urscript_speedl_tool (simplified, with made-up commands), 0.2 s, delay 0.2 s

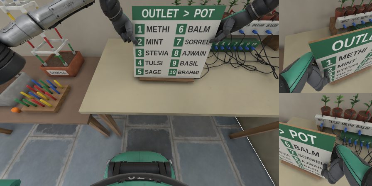R 314 231 439, -52 80 -30, 2 36 93, 0, tips 17 34 108, 20 50 108, 6 45 63, -10 43 56, -22 42 51. L -9 242 449, 49 79 -36, -4 -39 -92, 1, tips 17 -33 108, 20 -49 108, 6 -48 66, -10 -43 56, -22 -42 51. Base. Head 0 43. Camera 410, 0 82 57, 100 0 0

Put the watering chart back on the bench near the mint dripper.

right: speedl(in_tool([-0.006, 0.004, 0.014, 0.00, 0.01, 0.02]), a=5)
right: rq_move(255)
right: set_thumb([0.000, 0.000, 0.000])
right: set_index([0.000, 0.000, 0.000])
right: set_middle([0.000, 0.000, 0.000])
right: set_ring([0.000, 0.000, 0.000])
right: set_little([0.000, 0.000, 0.000])
left: speedl(in_tool([-0.007, -0.004, 0.016, 0.00, 0.00, 0.00]), a=5)
left: rq_move(255)
left: set_thumb([0.000, 0.000, 0.000])
left: set_index([0.000, 0.000, 0.000])
left: set_middle([0.000, 0.000, 0.000])
left: set_ring([0.000, 0.000, 0.000])
left: set_little([0.000, 0.000, 0.000])
set_base([0.000, 0.000, 0.00])
set_head([0.00, 0.00])
